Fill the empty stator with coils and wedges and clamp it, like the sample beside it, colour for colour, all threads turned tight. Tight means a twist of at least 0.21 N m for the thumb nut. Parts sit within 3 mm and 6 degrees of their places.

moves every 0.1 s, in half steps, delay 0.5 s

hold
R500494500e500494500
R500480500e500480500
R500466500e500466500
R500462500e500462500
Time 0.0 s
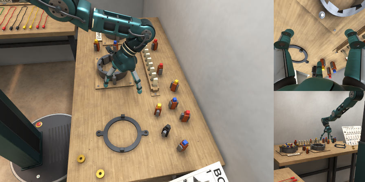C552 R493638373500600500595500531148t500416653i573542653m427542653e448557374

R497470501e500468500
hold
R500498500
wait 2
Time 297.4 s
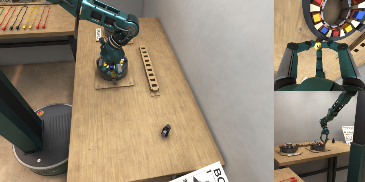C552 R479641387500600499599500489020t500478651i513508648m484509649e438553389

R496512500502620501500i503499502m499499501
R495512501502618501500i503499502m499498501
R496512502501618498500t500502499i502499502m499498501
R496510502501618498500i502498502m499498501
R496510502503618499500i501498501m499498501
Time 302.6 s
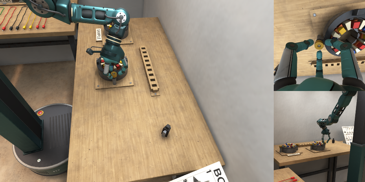C552 R479641387500600500537500593038t500472653i524514652m477513652e424568398

R498504499500388500500t500503500i498499500m502499500
R501504498498408499500t500505500i496498500m504498500
R501506498499434497500t500505500
R501504498501464498500t500505500i496498500m504497500
R500502500500490500500t500504500i496498500m504498500
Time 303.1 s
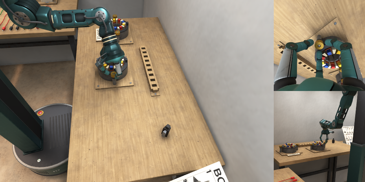C552 R479641387499600500431499572038t500472653i524514652m477513652e401580396

R500500500500520500500t500503499i497498499m504498499
R499500502500548500500t500509496i489494495m512493494
R497502501502580501500t500511494i486492492m515492492
R500502500500602500500t500510495i488493493m512493493
R500500500499614502500t500512495i487493494m513493494
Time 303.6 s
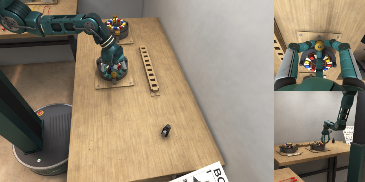C552 R479642387500600499404500529027t500479653i519511652m481511653e396582394

R500498500499616502500t500515494i484490492m517490491
R500500500500616500500t500518491i479488488m521488487
R500500500498616499500t500519491i479487487m522487487
R500500500500616500500t500517492i480488488m520488488
R500500500500616500500t500516492i482489489m519489489
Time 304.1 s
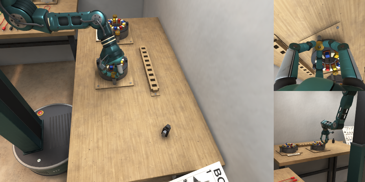C552 R479643387500600500448500586022t500480652i517510651m483510651e404579397

R500500500500614500500t500515493i483489490m517489490
R500500500500614500500m517490490
R500500500500614500500i484490491m516490491
R500500500500616500500t500514493i484490491m516490491
R500500500500616500500
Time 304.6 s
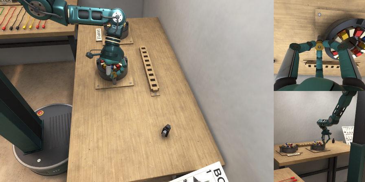C552 R479643387500600500549500587022t500481652i517510651m484509651e424567398

R500500500500616500500i484490491m516490491
R500500500501616498500i484490491m516490491
R500500500501616498500t500515493i484489491m516490491
R500500500501614498500i484489491m516489491
R500500500501614498500i484489491m517489490
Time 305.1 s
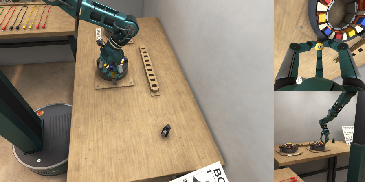C552 R479643387500600499600500502022t500481652i517510651m484509652e440552391

R500500500501614498500i484489491m517489490
R500500500501616498500i484489491m516489491
R500500500500616500500i484489491m516489491
R500500500500616500500i484489491m516489491
R500500500498614499500i485489491m516489491
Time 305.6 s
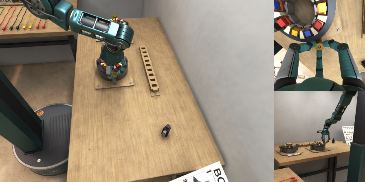C552 R479643387500600499551499414022t500481652i517510651m484509652e426565384

R500500500499614497500i485489491m516489491
R500500500499612497500i485489491m516489491
R500500500498610499500t500512495i488491493m513491493
R500500500500592500500t500504498i495496498m505497498
R500498500501568498500t500499500i501500500m499500500
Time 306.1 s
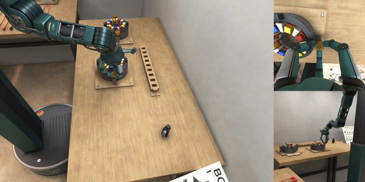C552 R479643387499600499451499413022t500481652i517510651m484510652e407577386

R500494500499538497500t500499500
R500492500498514499500t500498500i501501500m499501500
Rt500498500i502501500m499501500
R500496500t500497500i503502500m498501500
Ri502501500
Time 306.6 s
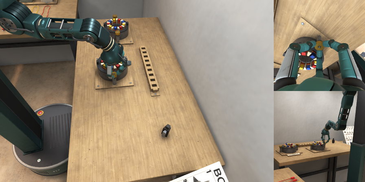C552 R479643387500600500402500481024t500480652i518510652m483510652e396581391

Rt500498500m497501500
Ri501501500
Rt500499500m498501500
Rt500499500i502501500
R497502501
